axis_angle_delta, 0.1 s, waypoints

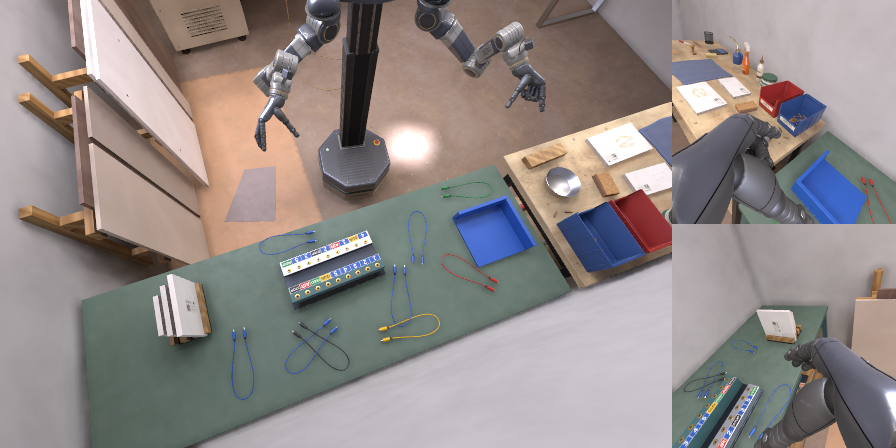R 551 -431 1277, 73 23 -65, 30 -95 0, 96, tips 15 -12 123, 21 106 124, 4 105 125, -13 107 122, -28 104 102. L 550 432 1277, 73 -23 -65, -30 -95 0, 72, tips 15 12 123, 16 -105 124, 6 -44 75, -10 -40 66, -21 -39 63. Base. Camera 1181 -364 2131, -34 7 -94, 17 98 1

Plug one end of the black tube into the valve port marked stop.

right position: 0.1 -0.1 0.1; gripper: 7.2; index: -0.5 0.0 0.0; middle: 0.2 -6.1 -4.2; ring: 0.2 -6.6 -4.2; little: 0.7 -6.1 -1.6
left position: 0.0 0.1 -0.1; thumb: 0.0 0.0 0.0; index: 0.1 0.0 0.0; middle: 0.0 0.0 0.0; ring: 0.0 0.0 0.0; little: 0.0 0.0 -0.1
